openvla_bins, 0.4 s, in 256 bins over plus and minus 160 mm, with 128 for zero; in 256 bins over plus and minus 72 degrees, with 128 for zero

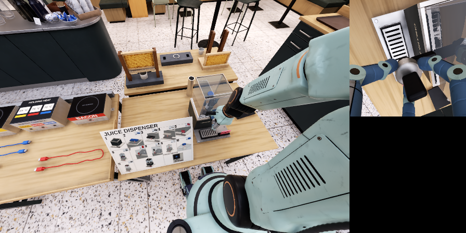R 221 28 627, -3 32 95, 55 -78 29, 32, tips 0 -24 146, 23 11 146, -19 13 145. Base. Camera 739, 0 -51 -86

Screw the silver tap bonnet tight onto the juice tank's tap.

128 128 128 127 134 146 62 128 115 133 146 135 136 116 139 135 128 128 128
